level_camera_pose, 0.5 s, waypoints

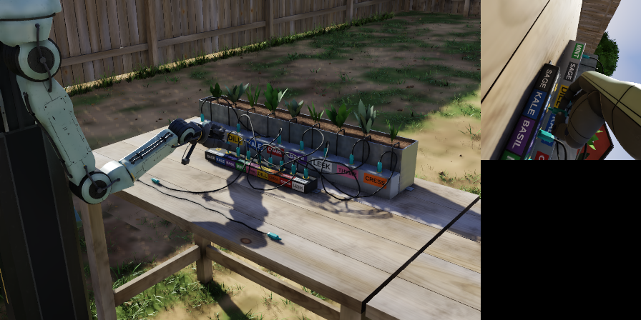R -57 695 1827, 86 43 27, -30 0 95, 1, tips 23 40 128, 25 66 131, 8 54 75, -14 52 67. Base. Camera 760, -1 38 92, 100 3 0
R486674707586543527470500595001t500500500i500500500m500500500r500500500 B500500500

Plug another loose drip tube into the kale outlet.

R486675707586544527470500595001t504516493i503484490m500500501
